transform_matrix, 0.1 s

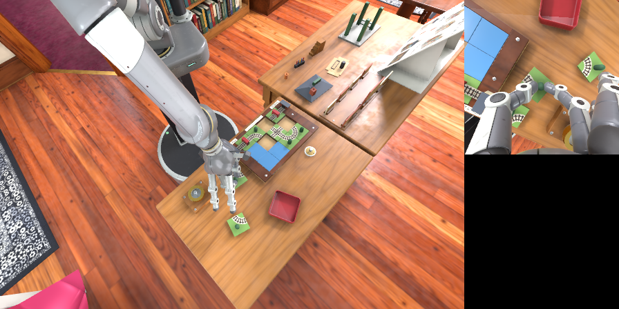R 581 31 58, 29 15 -95, 70 -71 11, 9, tips 0 -19 175, 30 111 168, 0 14 177, -30 115 165. Base. Camera 835 -42 753, -43 14 -89, 47 88 -9
matrix: 0.651 0.701 0.290 0.581 0.694 -0.705 0.147 0.031 0.308 0.106 -0.946 0.058; gripper: 0.009; thumb: 0.000 -0.019 0.175; index: 0.030 0.111 0.168; middle: 0.000 0.014 0.177; ring: -0.030 0.115 0.165
base: 0.000 0.000 0.000

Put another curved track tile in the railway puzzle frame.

matrix: 0.632 0.710 0.309 0.566 0.710 -0.691 0.136 0.066 0.310 0.133 -0.941 0.070; gripper: 0.000; thumb: 0.000 -0.008 0.171; index: 0.030 0.106 0.171; middle: 0.000 -0.003 0.170; ring: -0.030 0.107 0.171
